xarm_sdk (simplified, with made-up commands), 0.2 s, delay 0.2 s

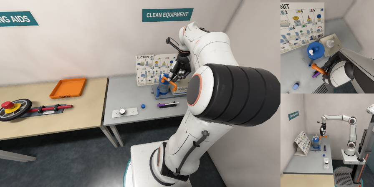R 511 -144 260, -23 45 -87, 38 -78 -50, 10, tips 21 52 176, 33 83 178, 9 83 177, -14 60 79, -31 59 72. Base. Camera 19 145 691, 67 -9 -74, -14 -99 0
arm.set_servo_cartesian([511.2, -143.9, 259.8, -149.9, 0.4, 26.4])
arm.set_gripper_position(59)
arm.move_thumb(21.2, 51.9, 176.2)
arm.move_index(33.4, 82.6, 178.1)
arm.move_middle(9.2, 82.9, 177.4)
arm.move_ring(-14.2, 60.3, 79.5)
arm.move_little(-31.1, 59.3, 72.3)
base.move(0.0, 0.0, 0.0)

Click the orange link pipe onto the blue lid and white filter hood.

arm.set_servo_cartesian([538.1, -165.1, 277.1, -150.2, 0.1, 43.5])
arm.set_gripper_position(0)
arm.move_thumb(24.4, 81.4, 164.6)
arm.move_index(30.8, 67.8, 172.8)
arm.move_middle(8.1, 69.2, 171.5)
arm.move_ring(-14.4, 60.7, 79.1)
arm.move_little(-30.5, 59.3, 72.3)
base.move(-0.1, 0.0, 0.0)
